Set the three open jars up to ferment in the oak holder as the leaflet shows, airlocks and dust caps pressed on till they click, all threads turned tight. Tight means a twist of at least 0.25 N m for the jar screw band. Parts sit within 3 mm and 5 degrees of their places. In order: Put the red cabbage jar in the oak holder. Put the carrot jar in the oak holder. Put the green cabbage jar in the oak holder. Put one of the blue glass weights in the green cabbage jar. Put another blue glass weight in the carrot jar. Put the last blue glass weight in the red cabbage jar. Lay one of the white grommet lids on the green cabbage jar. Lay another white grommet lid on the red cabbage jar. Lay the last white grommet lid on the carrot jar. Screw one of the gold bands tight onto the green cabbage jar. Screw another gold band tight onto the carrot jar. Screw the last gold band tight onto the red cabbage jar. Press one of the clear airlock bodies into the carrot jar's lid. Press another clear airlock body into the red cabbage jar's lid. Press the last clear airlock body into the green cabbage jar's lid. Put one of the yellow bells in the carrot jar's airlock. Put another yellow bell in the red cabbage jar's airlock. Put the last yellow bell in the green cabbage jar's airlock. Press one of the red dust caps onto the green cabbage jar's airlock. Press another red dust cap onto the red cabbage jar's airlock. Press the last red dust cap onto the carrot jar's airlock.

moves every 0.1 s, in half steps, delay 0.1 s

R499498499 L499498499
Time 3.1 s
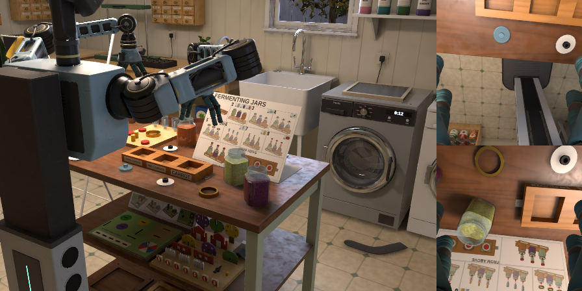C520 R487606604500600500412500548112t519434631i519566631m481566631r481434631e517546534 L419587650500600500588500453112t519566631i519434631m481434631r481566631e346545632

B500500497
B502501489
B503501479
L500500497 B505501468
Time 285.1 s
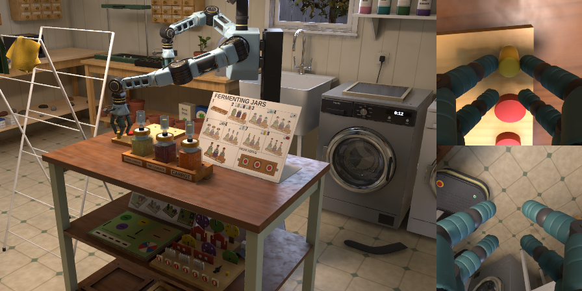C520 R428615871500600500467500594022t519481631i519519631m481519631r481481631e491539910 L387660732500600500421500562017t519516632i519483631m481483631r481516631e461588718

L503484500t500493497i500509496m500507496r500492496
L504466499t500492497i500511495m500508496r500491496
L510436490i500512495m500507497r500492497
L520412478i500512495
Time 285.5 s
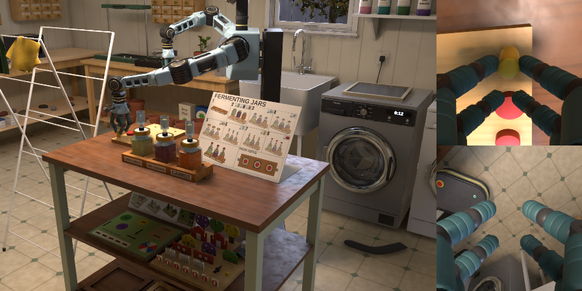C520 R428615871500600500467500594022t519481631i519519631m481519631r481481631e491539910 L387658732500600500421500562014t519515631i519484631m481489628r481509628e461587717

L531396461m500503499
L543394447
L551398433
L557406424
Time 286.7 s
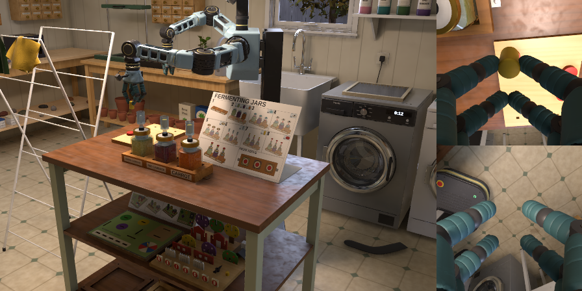C520 R428615870500600500467500594022t519481631i519519631m481519631r481481631e491539910 L413614696499600500421499562014t519515631i519484630m481492627r481506627e489571683

L566456413
L559472426
L541492448
L526504469
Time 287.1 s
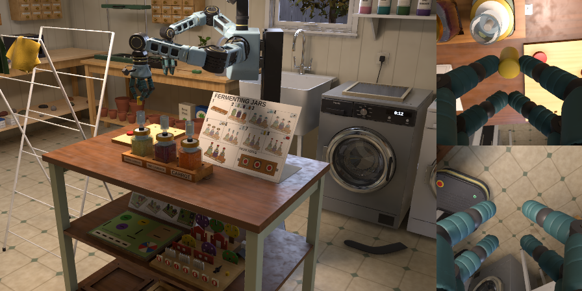C520 R428615870500600500467500594022t519481631i519519631m481519631r481481631e491539910 L425606680500600501421499562014t519515631i519484630m481492627r481506627e500568678

L513508487
hold
hold
hold
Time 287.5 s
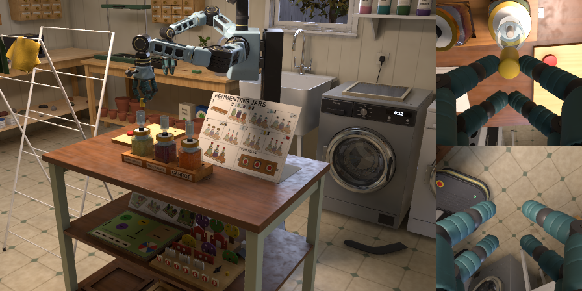C520 R428615870500600500467500594022t519481631i519519631m481519631r481481631e491539910 L428607676500600501421500562014t519515631i519484630m481492627r481506627e503568677

L494502494499500499500
L487508487
L486518486497500497500
L492526491
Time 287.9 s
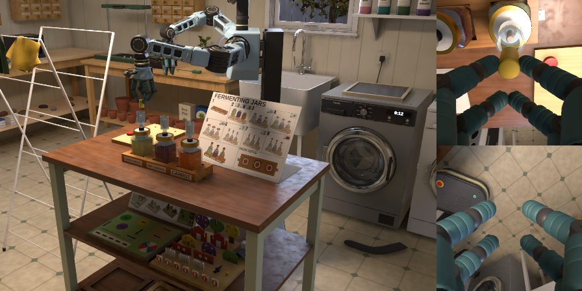C520 R428615870500600500467500594022t519481631i519519631m481519631r481481631e491539910 L426608674501600501421501562014t519515631i519484630m481492627r481506627e501568677

L497526497
L503522500
L504520501
L504518501
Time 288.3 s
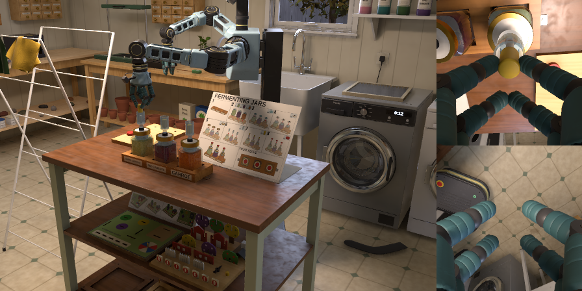C520 R428615870500600500467500594022t519481631i519519631m481519631r481481631e491539910 L425613673502600500421502562014t519515631i519484630m481492627r481506627e500569678

L501514501
L501512501
hold
hold
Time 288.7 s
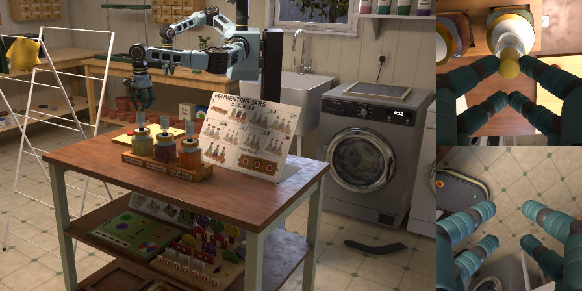C520 R428615870500600500467500594022t519481631i519519631m481519631r481481631e491539910 L425616673502600500421502562014t519515631i519484630m481492627r481506627e500569678

hold
Lt500494498i500509497m500501499
Lt500498499i500503499m500501500r500499500
Lt500501500i500499500m500499500r500501500
Lt500503500i500497500m500497500r500503500
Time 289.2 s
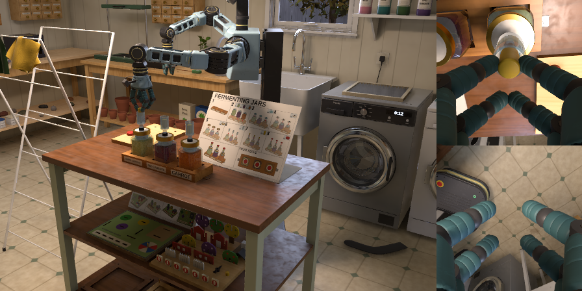C520 R428615870500600500467500594022t519481631i519519631m481519631r481481631e491539910 L425616673502600500421502562015t519515631i519484631m481492627r481506627e500569678

Lt500505500i500496500m500495500r500505500
Lt500507500i500494500m500491502r500511502
Lt500505500i500497500m500491503r500511503
Lm500492503r500510503
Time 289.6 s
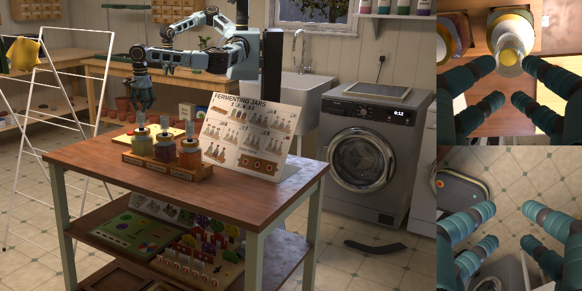C520 R428615870500600500467500594022t519481631i519519631m481519631r481481631e491539910 L425616673502600500421502562024t519520631i519480631m481487628r481511628e500569678

L501496501
L501484501m500496501r500504501
L500470506t500506500i500494500m500492500r500508500
L494462520
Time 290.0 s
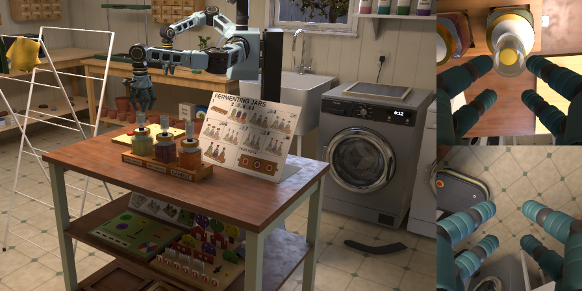C520 R428615870500600500467500594022t519481631i519519631m481519631r481481631e491539910 L425615673502600500421502562028t519522631i519478631m481480631r481520631e500569678

L486466539m500494500r500506500
L474488568
L462512593
L455536606
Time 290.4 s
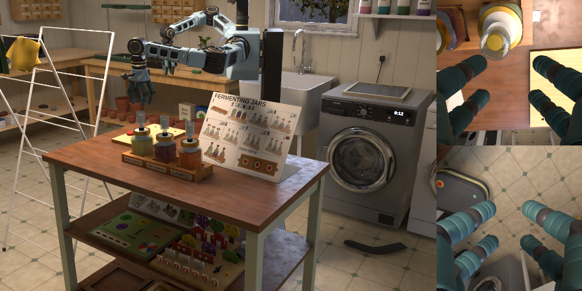C520 R428615870500600500467500594022t519481631i519519631m481519631r481481631e491539910 L422610679502600500421502562040t519528631i519472631m481473631r481527631e497569679

L454550610e447512526
L455558609
L457562607500500503500
L457566604501500504500
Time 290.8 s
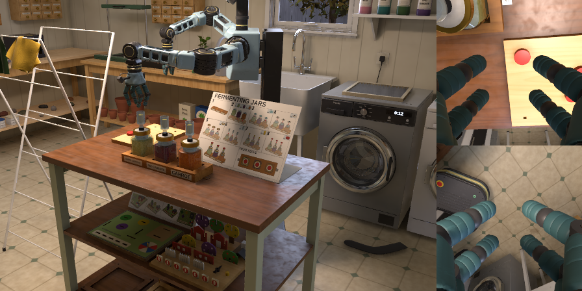C520 R428615870500600500467500594022t519481631i519519631m481519631r481481631e491539910 L414618698502600499421502562040t519528631i519472631m481472631r481528631e488571683

L457568604
L457568604
L457570604
L458572603
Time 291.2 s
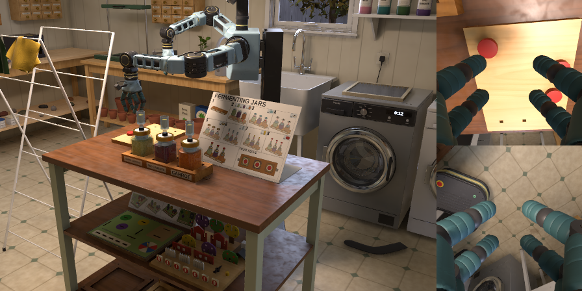C520 R428615870500600500467500594022t519481631i519519631m481519631r481481631e491539910 L406630716501600499421502562040t519528631i519472631m481472631r481528631e477576691

L458572600
L463566590501500504500
L468560576
L478548555
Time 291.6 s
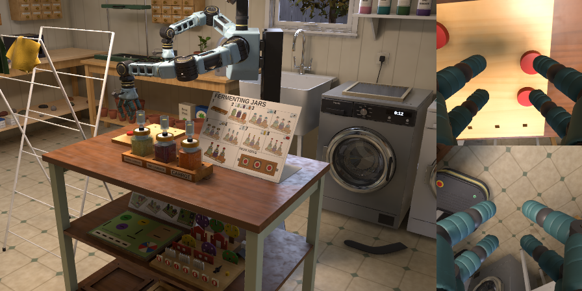C520 R428615871500600500467500594022t519481631i519519631m481519631r481481631e491539910 L398643734501600500421501562040t519528631i519472631m481472631r481528631e467582703

L487534532
L496518516
hold
hold
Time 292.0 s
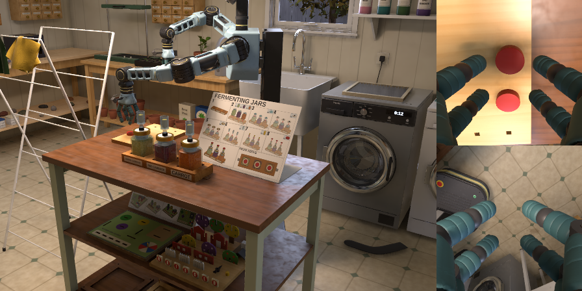C520 R428615871500600500467500594022t519481631i519519631m481519631r481481631e491539910 L395650742500600500421500562040t519528631i519472631m481472631r481528631e464585710

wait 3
L501498499
hold
hold
L501500499
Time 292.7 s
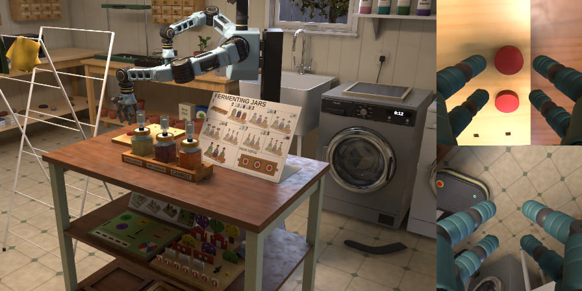C520 R428615871500600500467500594022t519481631i519519631m481519631r481481631e491539910 L394650742500600500421500562040t519528631i519472631m481472631r481528631e464585710

hold
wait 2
L506512500
L507530501
L507554501
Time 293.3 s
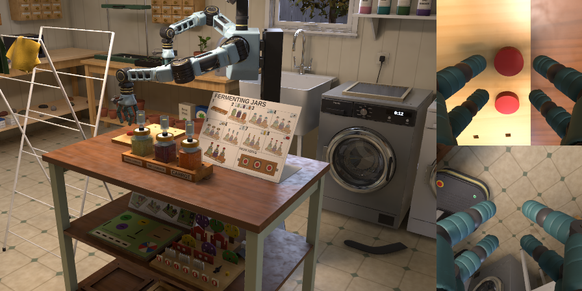C520 R428615871500600500467500594022t519481631i519519631m481519631r481481631e491539910 L394652742500600500421500562040t519528631i519472631m481472631r481528631e464585710

L506568503t500496500i500505500m500504500r500496500
L504564501
L504546501499500501500t500496500m500504500r500496500
L504524499t500496500i500504500m500504500r500496500
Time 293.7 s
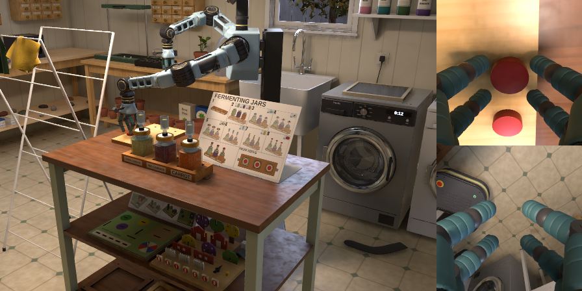C520 R428615871500600500467500594022t519481631i519519631m481519631r481481631e491539910 L395663742500600500421500562033t519525631i519476631m481475631r481525631e464589713

Lt500496500i500504500m500504500r500496500
Lt500496500i500504500m500504500r500496500
Lt500496500i500504500m500504500r500496500
Lt500496500i500504500m500504500r500496500
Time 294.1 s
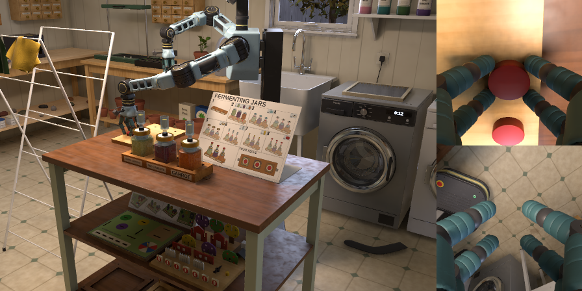C520 R428615871500600500467500594022t519481631i519519631m481519631r481481631e491539910 L395665742500600499421500562024t519520631i519480631m481479631r481521631e464591713

Lt500496500i500504500m500504500r500496500
Lt500499500i500501500m500501500r500499500
L501488499t500496499i500508498m500508498r500493498
L504472496t500493497i500514495m500514495r500487495
L513448476t500491496i500516493m500516494r500484494
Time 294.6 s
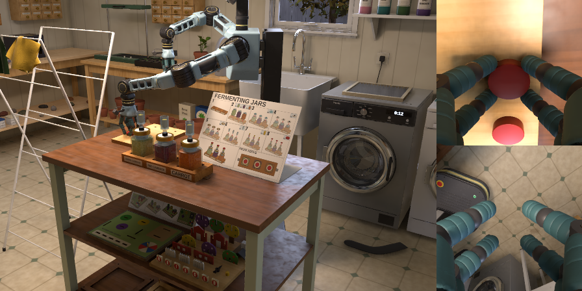C520 R428615871500600500467500594022t519481631i519519631m481519631r481481631e491539910 L395664742500600499421500562019t519518631i519482631m481481631r481519631e464590713

L524426454i500515494
L534412430m500513495
L542408417i500513495
L545410408
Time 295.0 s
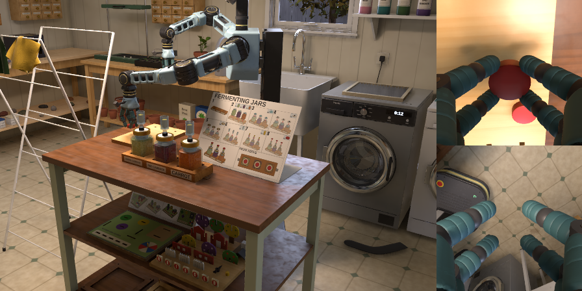C520 R428615871500600500467500594022t519481631i519519631m481519631r481481631e491539910 L399651734499600499421500562016t519516630i519484630m481483630r481518630e468586704

L546414404
L547416403
L547416403
L547418403
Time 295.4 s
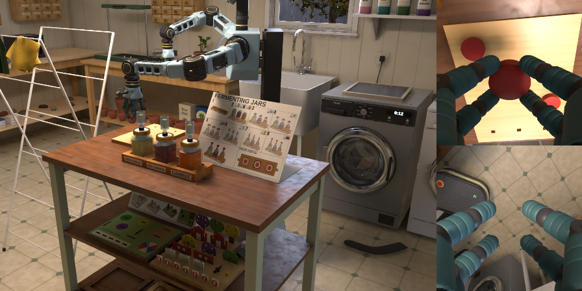C520 R428615870500600500467500594022t519481631i519519631m481519631r481481631e491539910 L407636717499600499421499562016t519516630i519484630m481483630r481518630e478579691

L549418401
L550420400
L550420400
L549424399
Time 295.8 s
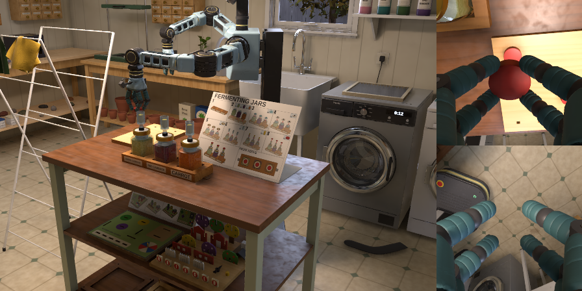C520 R428615870500600500467500594022t519481631i519519631m481519631r481481631e491539910 L415622699499600500421499562016t519516630i519484630m481483630r481518630e489573683

L549426399499500499500
L546438404
L543452415
L532474438
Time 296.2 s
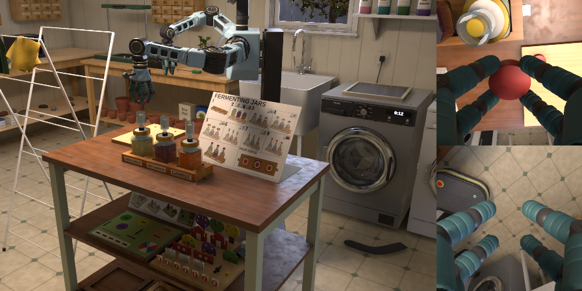C520 R428615870500600500467500594022t519481631i519519631m481519631r481481631e491539910 L423610682499600499421500562016t519516629i519484630m481483630r481518630e498569678

L522494462
L511504483
hold
hold
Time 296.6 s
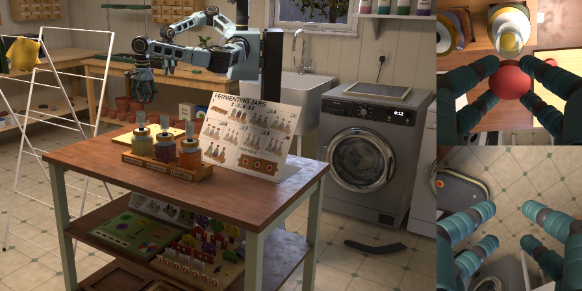C520 R428615870500600500467500594022t519481631i519519631m481519631r481481631e491539910 L426609675500600499421500562016t519516629i519484630m481483630r481518630e502568677

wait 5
L503498503
hold
L503498503
hold
hold
L497502494497500503500t499494499i501513495m501513495r501484494
L494508489494500508500
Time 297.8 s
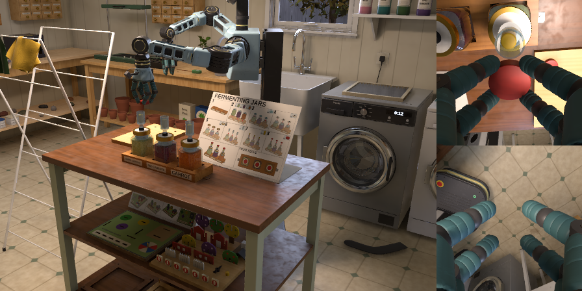C520 R428615870500600500467500594022t519481631i519519631m481519631r481481631e491539910 L427609675500600499421500562016t519516629i519484630m481483630r481518630e502568677

L490516484489500514500
L492520483486500520500
L493524487489502517500
L499526493491502511500
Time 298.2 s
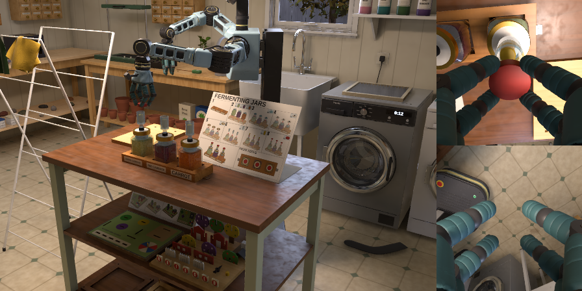C520 R428615870500600500467500594022t519481631i519519631m481519631r481481631e491539910 L425611672493600494421498562016t519517630i519484630m481483630r481518630e505568676

L500520497
L500512500
L501506501
L501502501
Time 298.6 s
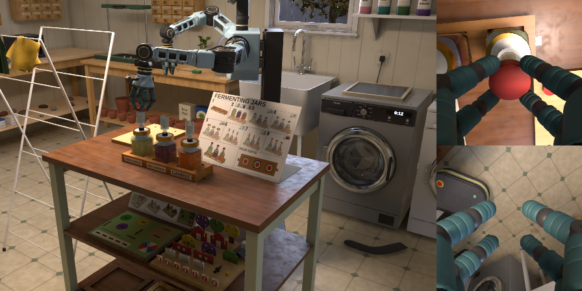C520 R428615870500600500467500594022t519481631i519519631m481519631r481481631e491539910 L424615671488599490422497563016t519517630i519484630m481483630r481518630e507568676

L501500501
L499500499
L497500497
L497498497501500499500t499492497i501513495m501513495r501485494
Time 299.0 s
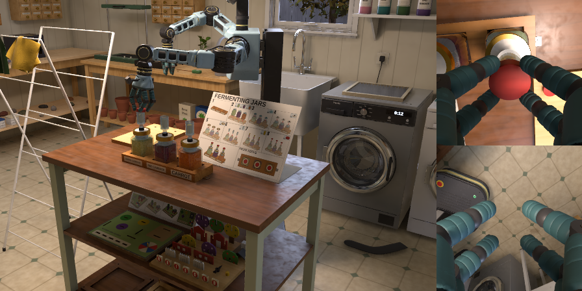C520 R428615870500600500467500594022t519481631i519519631m481519631r481481631e491539910 L424616671488599490422497563016t519517630i519484630m481483630r481518630e507568676

L497498497506500494500
L499498499510498487500
L499502499511498483500
L500502500511500483500
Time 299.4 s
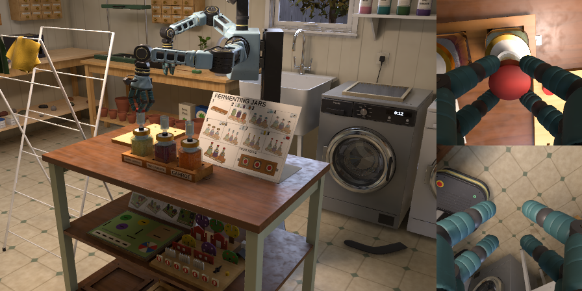C520 R428615870500600500467500594022t519481631i519519631m481519631r481481631e491539910 L423616670491599493422497562016t519516630i519484630m481483630r481518630e504569677

L501504501509500489500
L503504503
L504502501500500497500
L504500501
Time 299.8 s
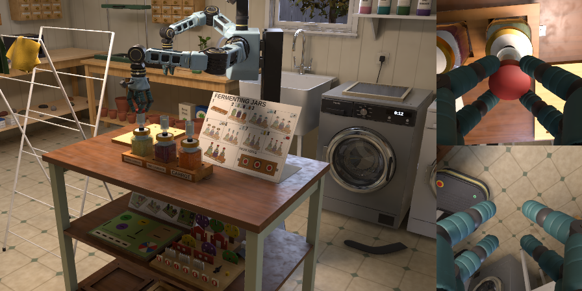C520 R428615870500600500467500594022t519481631i519519631m481519631r481481631e491539910 L423617670499600499422500562016t519516630i519484630m481483630r481518630e499570678

hold
hold
L503504503t500486494i501523489m501523490r501475488
L503508503t500478488i501534479m501534480r501464478
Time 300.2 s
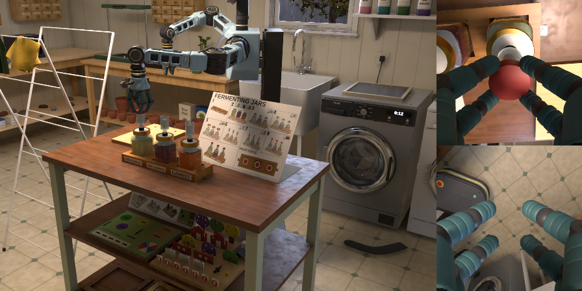C520 R428615870500600500467500594022t519481631i519519631m481519631r481481631e491539910 L423617670500600499422501562016t519516630i519484630m481483630r481518630e499570678

L503510503t499478488i501534478m501535479r501463477
L501510501t499480490i501533479m501534479r501463477
L501512501i501533479m501534479r501465478
L501516501i501533479m501534479r501465478
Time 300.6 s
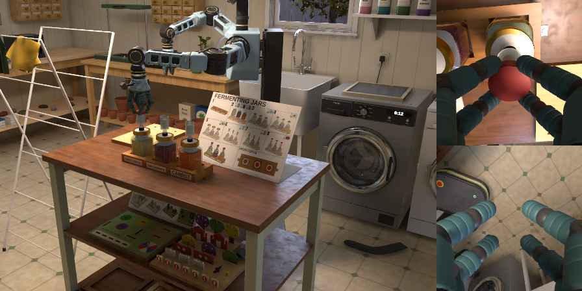C520 R428615870500600500467500594022t519481631i519519631m481519631r481481631e491539910 L423619670500600499422501562012t520513628i519486630m481484630r481516630e499570678

L501520501
L501522501
L501522501
L501520501
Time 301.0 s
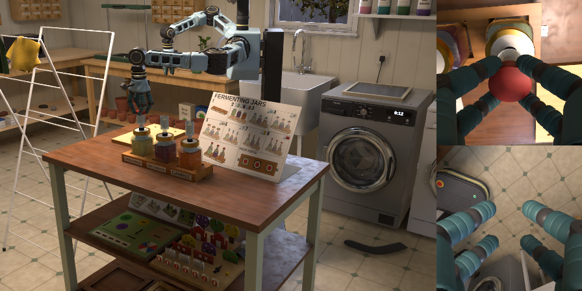C520 R429615871500600500467500594022t519481631i519519631m481519631r481481631e490539910 L423619670500600498422501562011t520513628i519486629m481485629r481516630e499570678

L500510500
L501500499
L501494499
L501490501
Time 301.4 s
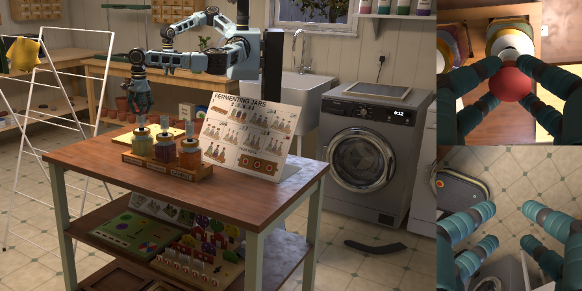C520 R428615871500600500467500594022t519481631i519519631m481519631r481481631e490539910 L423619670500600499422501562011t520513628i519486629m481485629r481516630e499571678

L501488501
hold
hold
hold
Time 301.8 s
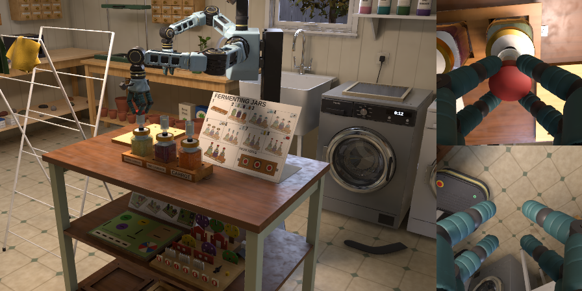C520 R428615870500600500467500594022t519481631i519519631m481519631r481481631e491539910 L423619670500600499422501562011t520513628i519486629m481485629r481516630e499570678

hold
L504492504
Lt499484492i500528484m500527485r500471484
L503498503t499494498i500511496m500511496r500488496
L503502503t500501500i500499500m500499500r500501500
Lt500503500i500497500m500497500r500503500
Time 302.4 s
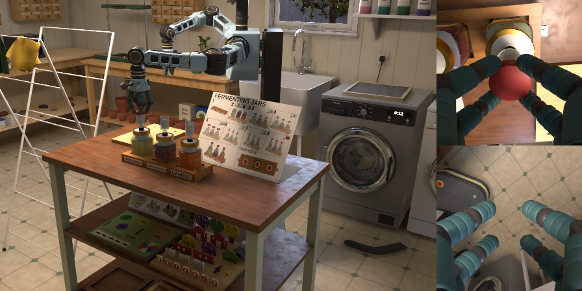C520 R428615870500600500467500594022t519481631i519519631m481519631r481481631e491539910 L423619670500600499422501562013t521514629i519485630m481484630r481517630e499570678

L503498503t500505500i500496499m500496499r500504499
L501488501t499513501i500488500m500489500r500511500
L503474503t499516502i500486500m500487501r500513500
L503454506t498511502i500489501r500508501
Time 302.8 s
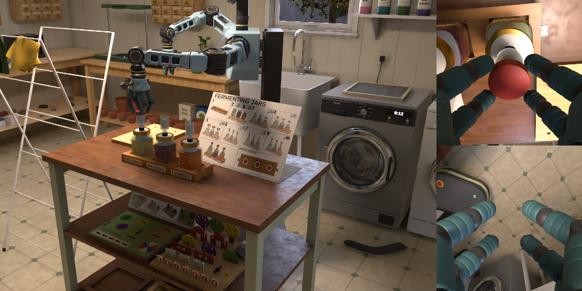C520 R428615870500600500467500594022t519481631i519519631m481519631r481481631e491539910 L423618670500600499422501562031t520524629i519476630m481476630r481525630e499570678

L503440511t499502501i500498501m500497501r500501501
L497448531m500501501
L491466556e482494504
L485496585e482498507
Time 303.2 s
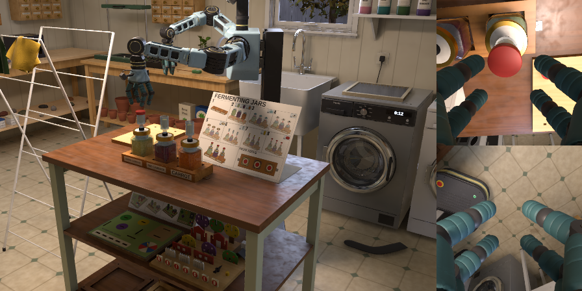C520 R428615870500600500467500594022t519481631i519519631m481519631r481481631e491539910 L422609673500600499422501562042t519529631i519471631m481471631r481529631e498569678

L482518605e476502510
L479536616
L481544617503500500500
L481552617
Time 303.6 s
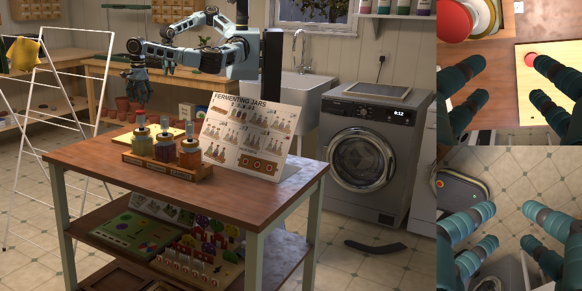C520 R428615870500600500467500594022t519481631i519519631m481519631r481481631e491539910 L419612691500600498422501562041t519529631i519472631m481472631r481528631e494569680

L481554614
L482558613
L481560612
L481562612
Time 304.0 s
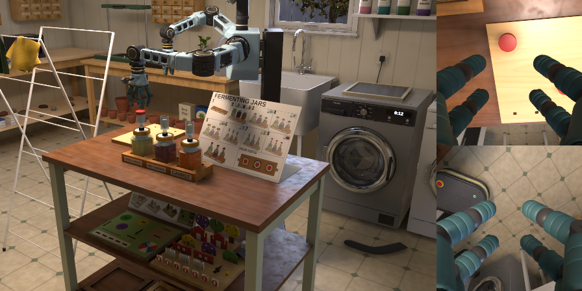C520 R428615870500600500467500594022t519481631i519519631m481519631r481481631e491539910 L415622711500600499422501562041t519529631i519472631m481472631r481528631e487573684

L482562610
L482560610
L482562610
L482562607
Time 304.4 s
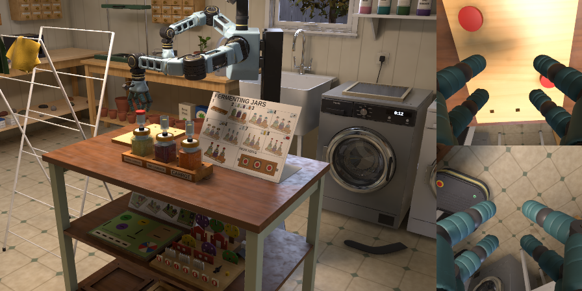C520 R428615870500600500467500594022t519481631i519519631m481519631r481481631e491539910 L411634731501600499422501562041t519529631i519472631m481472631r481528631e478578691

L482562605
L485560596e454522562
L487554583e461518558
L491542559e474518545
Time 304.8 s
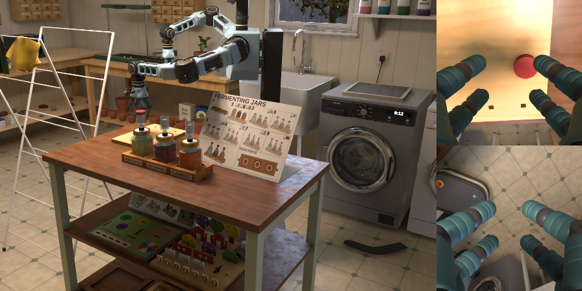C520 R428615871500600500467500594022t519481631i519519631m481519631r481481631e491539910 L408645749501600499422501562041t519529631i519472631m481472631r481528631e469583702

L494530537
L498516516
hold
hold
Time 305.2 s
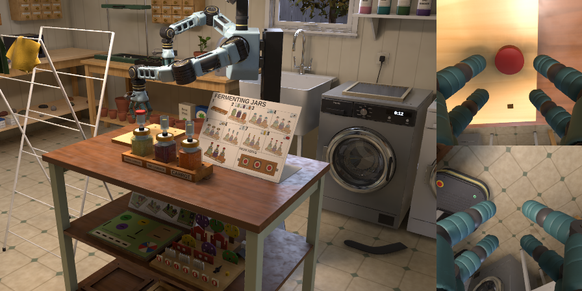C520 R428615871500600500467500594022t519481631i519519631m481519631r481481631e491539910 L406650756500600499422501562041t519529631i519472631m481472631r481528631e465586708

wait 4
L501500499
hold
hold
hold
L503512500
L506530500
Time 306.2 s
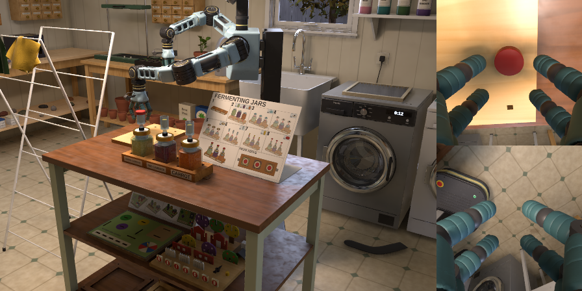C520 R428615871500600500467500594022t519481631i519519631m481519631r481481631e491539910 L406651756500600499422500562041t519529631i519472631m481472631r481528631e466586708

L507554501503500500500
L507568501t500495500i500505500m500506500r500495500
L506562500
L504546499t500495500i500505500m500506500r500495500
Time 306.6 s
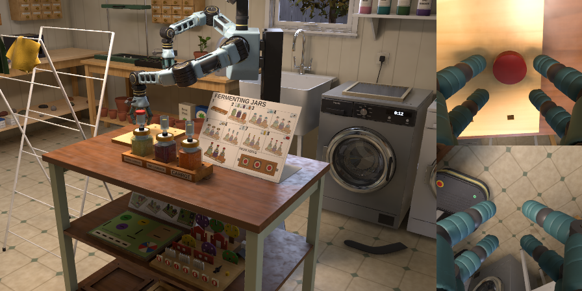C520 R428615871500600500467500594022t519481631i519519631m481519631r481481631e491539910 L407659756500600500422500562039t519528631i519473631m481473631r481527631e466589709

L503524500t500496500i500505500m500506500r500495500
Lt500496500i500505500m500506500r500495500
Lt500496500i500505500m500506500r500495500
Lt500496500i500505500m500506500r500495500
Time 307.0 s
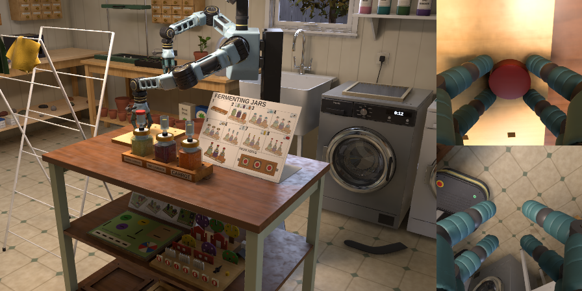C520 R428615871500600500467500594022t519481631i519519631m481519631r481481631e491539910 L407665756500600501422500562027t519521631i519479631m481480631r481521631e466592710

Lt500496500i500505500m500503500r500495500
L501498499t499498500i500504499m500505499r500496499
L501488499t499495498i500510496m500511495r500490496
L503472494t500491496i500516493m500517492r500484493
